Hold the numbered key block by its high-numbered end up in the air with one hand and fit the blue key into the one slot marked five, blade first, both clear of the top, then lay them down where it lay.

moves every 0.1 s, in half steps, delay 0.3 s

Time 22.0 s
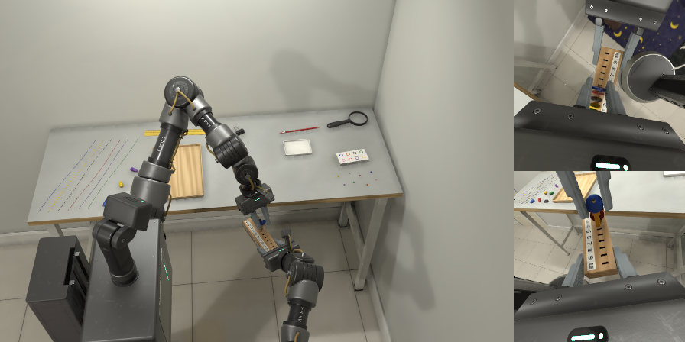C548 R503854489458553573587500550050e513825379 L501840499525593474414509451023e441755560

L497500499504500491500
L496500497505500493500
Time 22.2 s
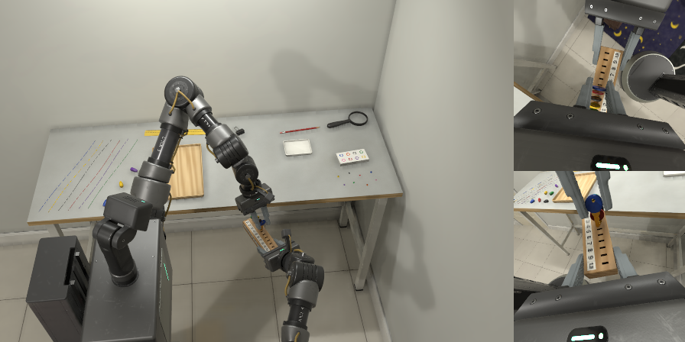C548 R503854489458553573587500550050e513825379 L501840499525593474414509451023e441755560

L499500498
L499504498
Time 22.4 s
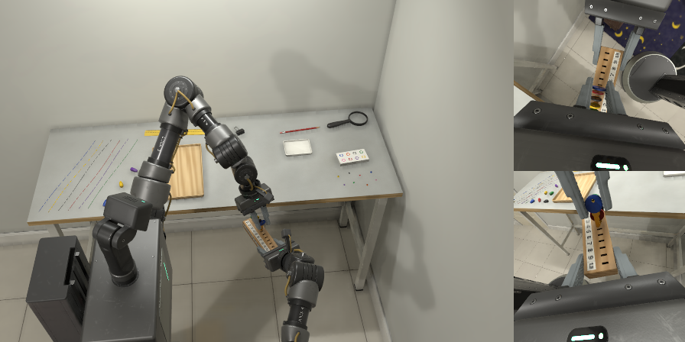C548 R503854489458553573587500550050e513825379 L500840499528593475414513451023e441755560

L500506500
L500506500
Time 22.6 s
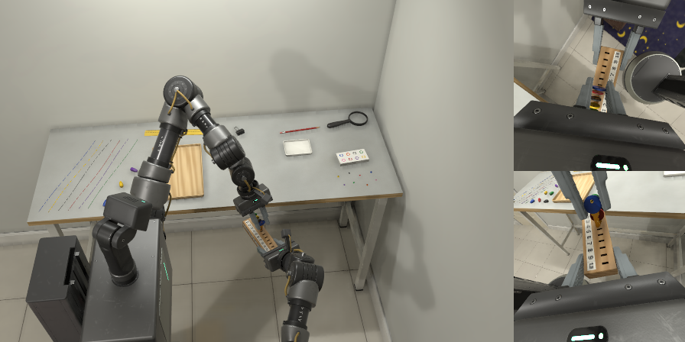C548 R503854489458553573587500550050e513825379 L500840499529593476414514451023e441754560

hold
L499502498
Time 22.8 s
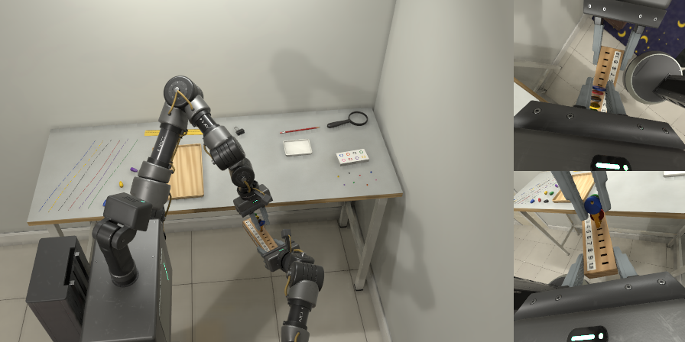C548 R503854489458553573587500550050e513825379 L500841499529593476414515451023e441754560

hold
hold
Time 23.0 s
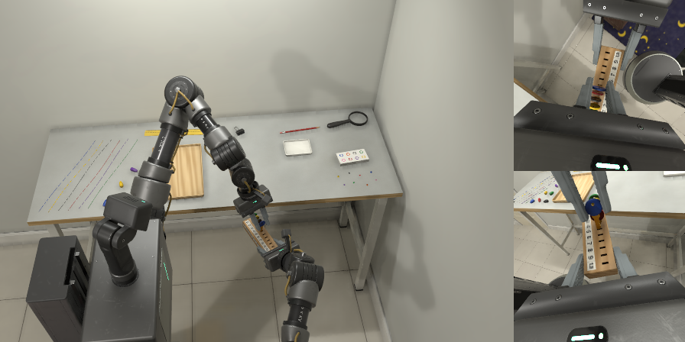C548 R503854489458553573587500550050e513825379 L500841499529593476414514451023e442754560

hold
L500502500
L499506498
L499510498
L500512500
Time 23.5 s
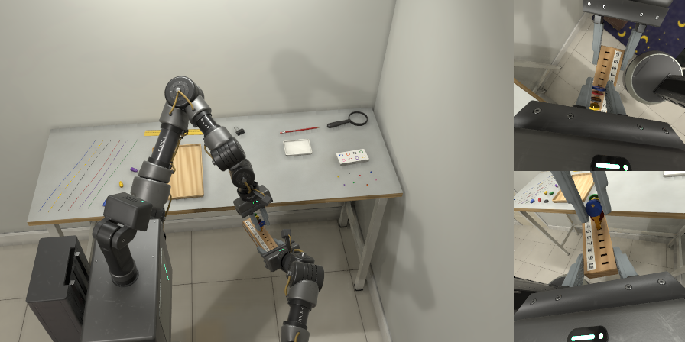C548 R503854489458553573587500550050e513825379 L500842499529593476414514451023e442755560

L500512500
L500512500
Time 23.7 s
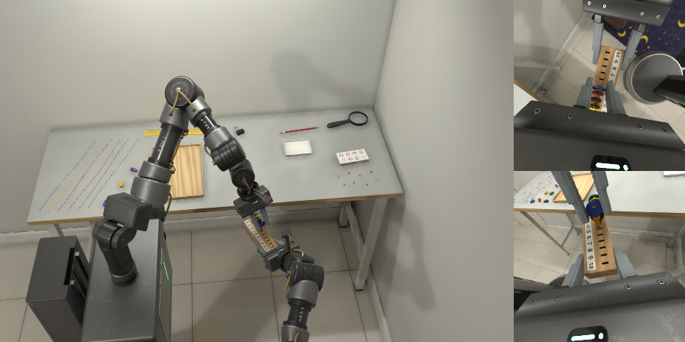C548 R503854489458553573587500550050e513825379 L500842499529593476414514451023e442755560

L499512498
L499510498
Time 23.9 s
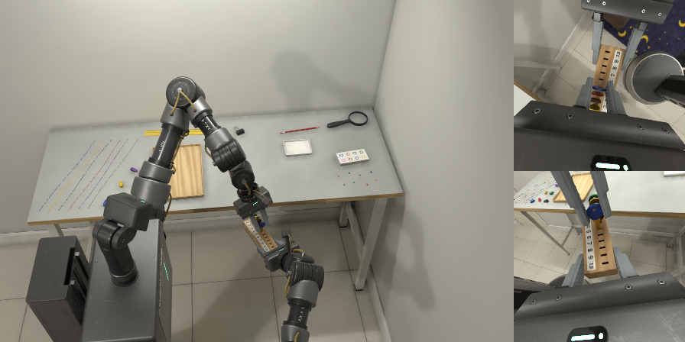C548 R503854489458553573587500550050e513825379 L500843499529593476414515451023e443755560

L499508498
hold
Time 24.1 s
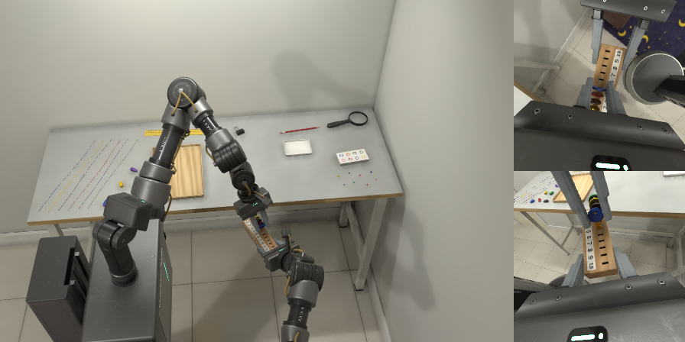C548 R503854489458553573587500550050e513825379 L500845499529593476414514451023e443756560

hold
hold
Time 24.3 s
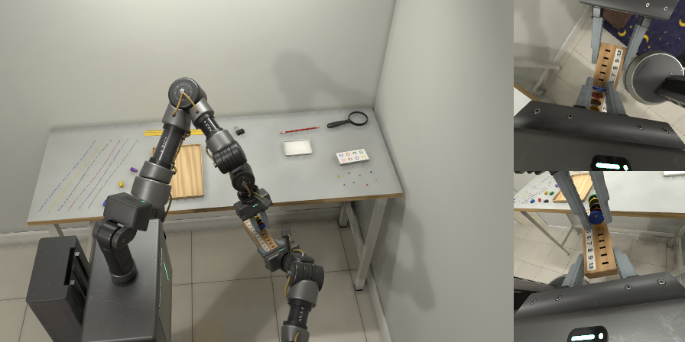C548 R503854489458553573587500550050e513825379 L500846499529593476414515451023e444756560

L500500500500500500540
L500500500500500500540
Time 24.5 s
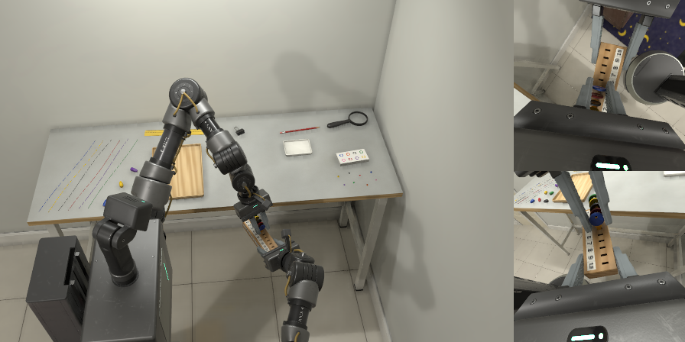C548 R503854489458554573587500550050e513825379 L500846499529593476414515451023e444757560

L500500500500500500540
L499498498500500500540
L499498498500500500531
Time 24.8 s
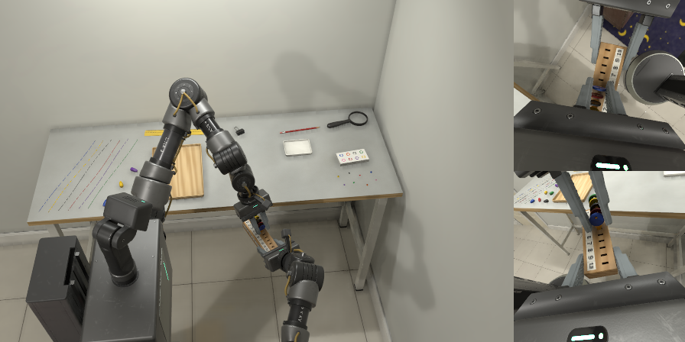C548 R503854489458553573587500550050e513825379 L500847499529593476414515451023e444757560

hold
L500500500
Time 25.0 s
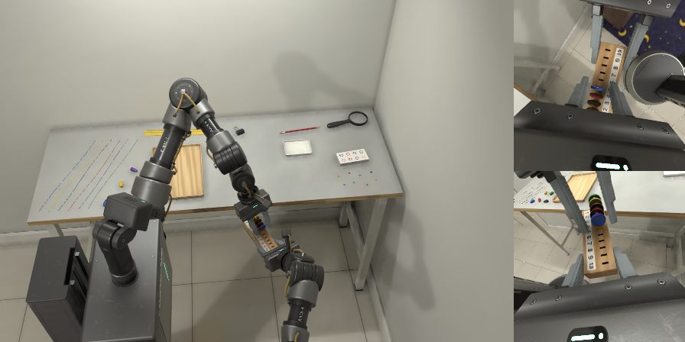C548 R503854489458553573587500550050e513825379 L500847499529593476414515451053e444757560

hold
hold
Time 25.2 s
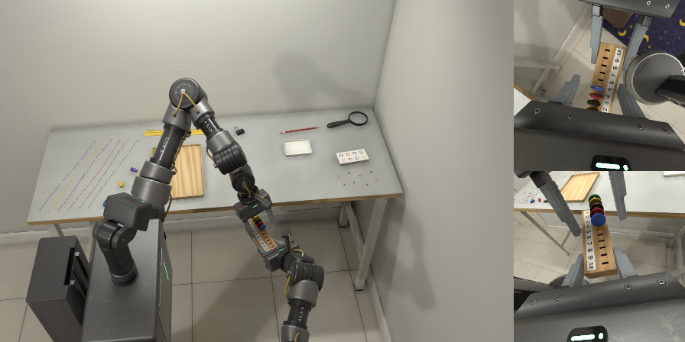C548 R503854489458553573587500550050e513825379 L500846499529593476414515451070e444756560

hold
Le501508506
L498500496497500504500
L496504493495500507500
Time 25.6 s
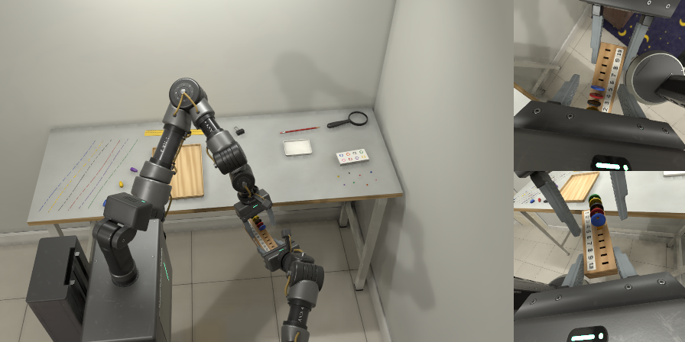C548 R503854489458553573587500550050e513825379 L500846499529593476414515451070e444757560

L495506491492500511500
L494506489493500513500
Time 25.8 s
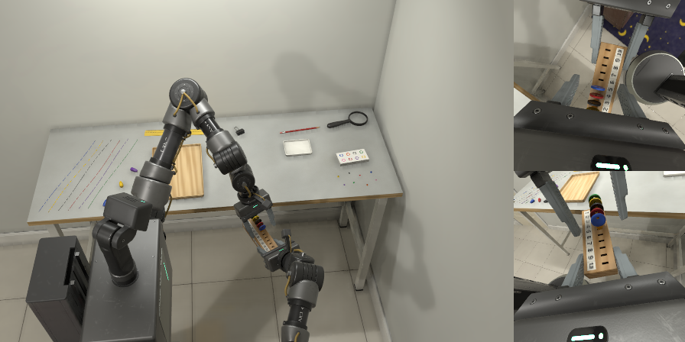C548 R503854489458553573587500550050e513825379 L500846499528593476414514451070e445758561

L496510488493500513500
L496514488494500510500
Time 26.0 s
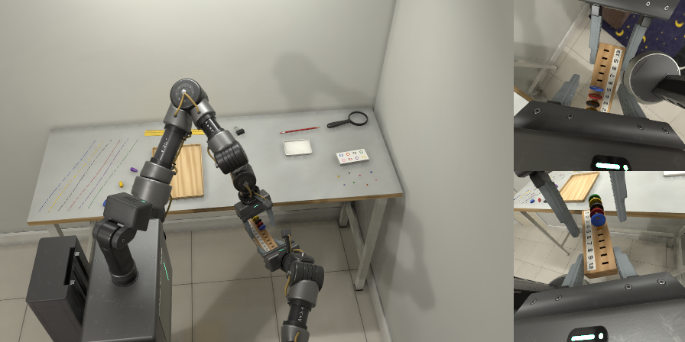C548 R503854489458553573587500550050e513825379 L500847498525593474414509451070e445758561

L499522489495500507500
L502526490
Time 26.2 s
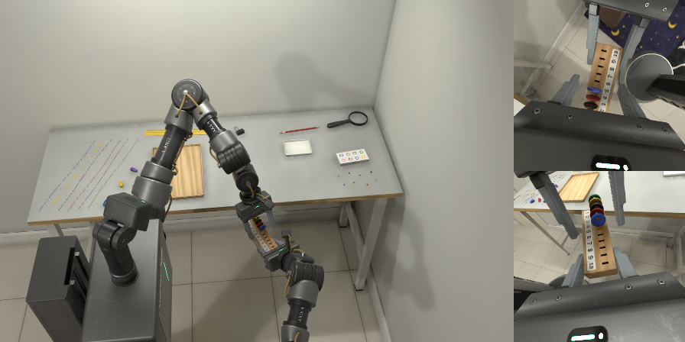C548 R503854489458553573587500550050e513825379 L500848497522593472413505451070e446759561

L503526492
L503522494
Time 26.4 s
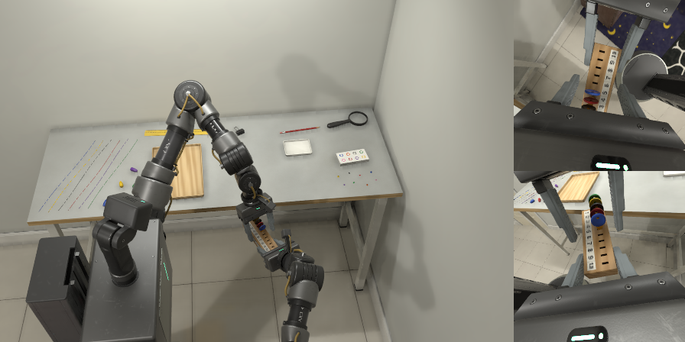C548 R503854489458553573587500550050e513825379 L499850496518593469413501450070e448760560

L502514495
L501506497500500500500
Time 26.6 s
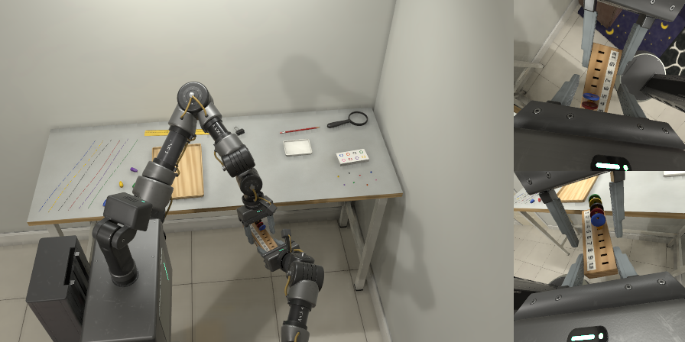C548 R503854489458553573587500550050e513825379 L500853495518593469413500450070e451761560

hold
hold
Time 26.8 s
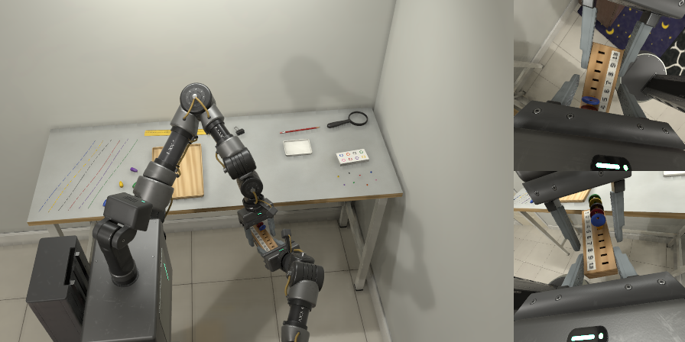C548 R503854489458553573587500550050e513825379 L500855495518593469413500450070e452762560

L499498498500500500460
L499498498500500500460
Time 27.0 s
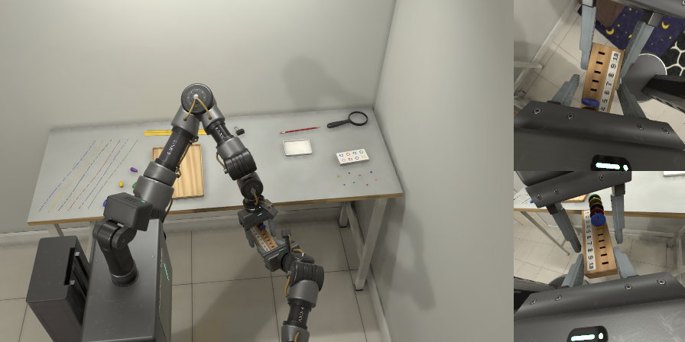C548 R503854489458553573587500550050e513825379 L500855495518593469413500450070e452762560

L500498500500500500460
L500500500500500500460
L500500500500500500460
L500500500500500500490
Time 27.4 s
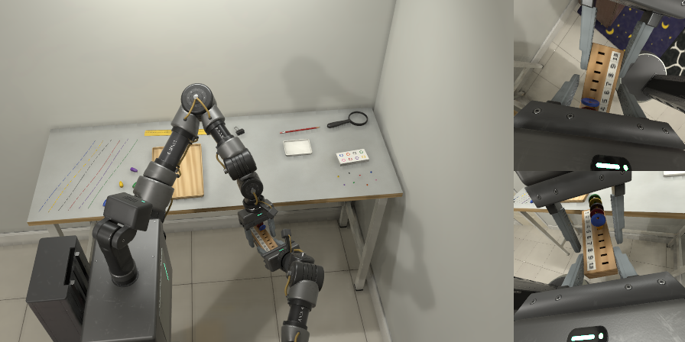C548 R503854489458553573587500550050e513825379 L500855494518593469413500450067e452762560

L499500498500500500490
L497500499500500500490
